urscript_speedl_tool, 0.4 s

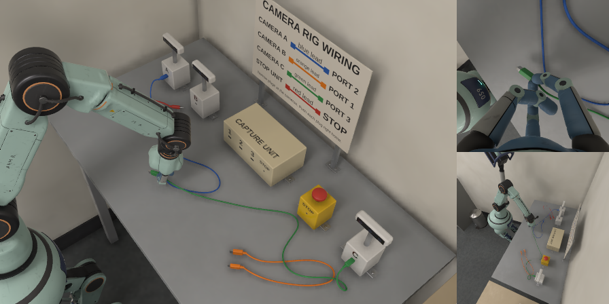R -194 1111 830, -27 94 21, 87 33 -36, 12, tips 0 28 101, 6 3 145, -6 3 144. Base. Camera 2010, 0 77 63, 100 0 0

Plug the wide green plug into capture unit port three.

speedl(in_tool([0.017, 0.042, -0.071, -0.62, 0.66, 0.63]), a=5)
rq_move(210)
set_thumb([0.000, 0.000, 0.000])
set_index([0.000, 0.000, 0.000])
set_middle([0.000, 0.000, 0.000])
set_base([0.000, 0.000, 0.000])
